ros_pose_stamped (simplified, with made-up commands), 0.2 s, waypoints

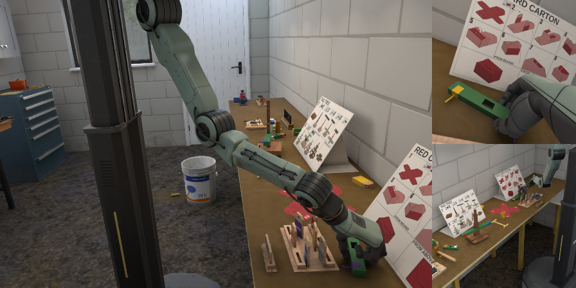R 629 -307 24, 4 21 -98, 99 -17 0, 29, tips 19 30 149, 31 79 150, 8 79 150, -13 49 80. Base. Camera 344 -1049 601, -10 94 -32, 99 9 -6
pose: {position: {x: 0.6289, y: -0.3073, z: 0.0239}, orientation: {x: -0.759, y: -0.642, z: -0.081, w: 0.068}}
gripper: {position: 0.0291}
thumb: {thumb_x: 0.0194, thumb_y: 0.0305, thumb_z: 0.1494}
index: {index_x: 0.0306, index_y: 0.0788, index_z: 0.1499}
middle: {middle_x: 0.0085, middle_y: 0.0787, middle_z: 0.1503}
ring: {ring_x: -0.0135, ring_y: 0.0486, ring_z: 0.0799}
base: {forward: 0.0000, left: 0.0000, turn_left: 0.000}

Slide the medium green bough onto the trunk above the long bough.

pose: {position: {x: 0.6288, y: -0.3072, z: 0.0235}, orientation: {x: -0.759, y: -0.642, z: -0.081, w: 0.068}}
gripper: {position: 0.0106}
thumb: {thumb_x: 0.0224, thumb_y: 0.0585, thumb_z: 0.1404}
index: {index_x: 0.0296, index_y: 0.0678, index_z: 0.1469}
middle: {middle_x: 0.0075, middle_y: 0.0657, middle_z: 0.1453}
ring: {ring_x: -0.0135, ring_y: 0.0486, ring_z: 0.0759}
